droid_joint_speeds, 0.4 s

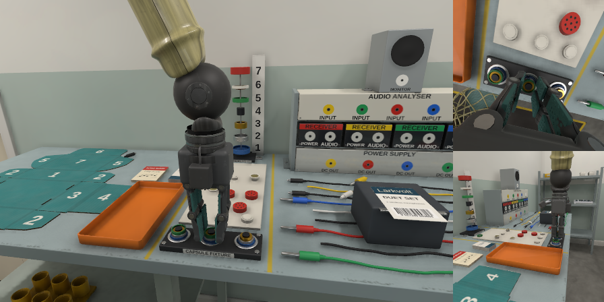R joints 136 9 -43 133 -107 23 98, 407 -536 44, 0 -1 -100, -46 -89 1, 24. Torso joints 615. Base. Camera 5 -450 316, 91 -27 -31, -29 -96 -3

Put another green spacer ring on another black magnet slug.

[-0.01, -0.01, -0.01, 0.00, -0.02, 0.03, 0.02, 0.74, 0.000, 0.000, 0.000, 0.000]
